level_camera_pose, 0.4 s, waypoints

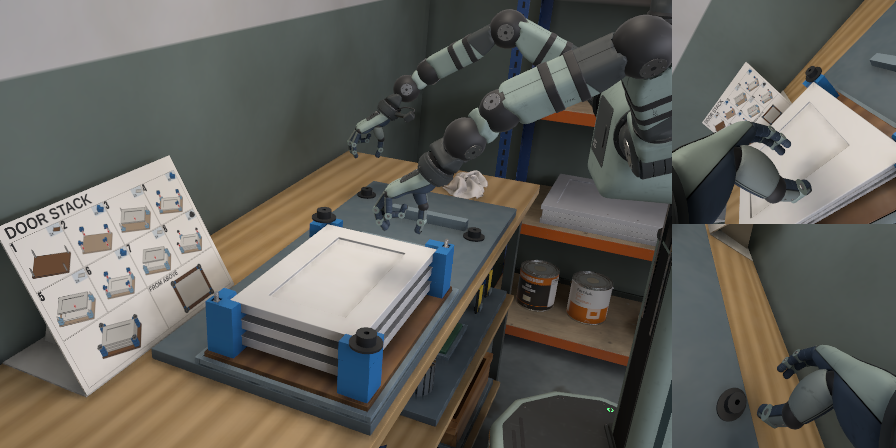R 100 573 1764, -1 100 1, -100 -1 -7, 46, tips 12 10 104, 20 68 105, 6 69 105, -8 34 55. L 134 499 1128, 1 100 0, 95 0 -30, 46, tips 13 -10 105, 20 -69 106, 5 -68 105, -8 -34 55. Base. Camera 716, 1 41 91, 100 -3 0
R525643691499600501400499493046t500500500i500500500m500500500r500500500 L534625532501600500595500470046t500500500i500500500m500500500r500500500 B500500500

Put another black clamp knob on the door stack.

R527661691499600501400499494046 L534625532501600500595499470047m500501500
